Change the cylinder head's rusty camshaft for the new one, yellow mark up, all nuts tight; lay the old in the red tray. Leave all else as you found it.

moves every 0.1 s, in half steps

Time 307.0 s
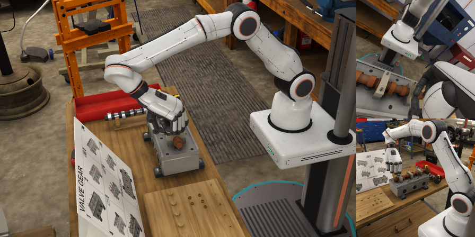C534 R477702525499600498600500499000t524553655i526578658m509561605r486557593l470555584e539618558

R502500502502418500500t501506498i501496497m500500496r500501497l501501497
R502500502502406500500t501506498m500500496r500500496l501501496
R504500502504400500500i501495498m500500496r500500496l501501497
R504502502504396500500t501506497i501494497m500500496r500501496l500501497
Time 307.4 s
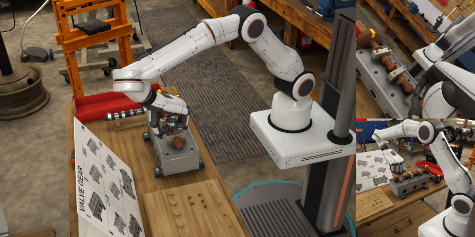C534 R478702525500600497578501562000t524554655i527579657m509562600r486557589l470556580e543617551

R502502502504396500500t501507497i501493497m500500496r500501497l500501497
R502502502502396500500m500500496r500501497l500501497
R502502504502396500500t501508497i501492497m500501497r500501497
R502502504502398502500
